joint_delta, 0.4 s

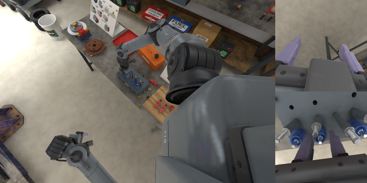R joints 13 64 -49 67 -49 -11 27, 310 -566 119, 0 1 -100, -77 64 0, 38. L joints 18 -7 -37 86 21 -106 17, 463 -7 302, 0 0 -100, 0 -100 0, 94. Torso joints 773. Base. Head -85 68. Camera 165 -57 1021, 3 -37 -93, -100 -9 0

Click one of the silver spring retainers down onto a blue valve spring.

R422631535725498484641500 L500501500501500500500500
